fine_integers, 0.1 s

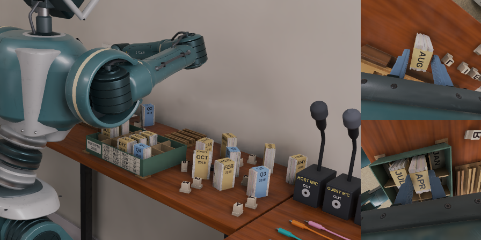R 370 101 907, 0 0 -100, 100 0 0, 29. L 335 384 877, 0 0 -100, -28 96 0, 43. Base. Camera -620 -1021 1377, 72 63 -30, 67 -74 5
37004,10065,90743,-22212,-22208,9,2943,33538,38366,87686,4506,-31048,-18,4255,0,0,0

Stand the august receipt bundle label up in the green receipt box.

37001,10063,88143,-22208,-22212,-32,2014,33537,38366,87286,4506,-31066,-19,2155,21,2,0
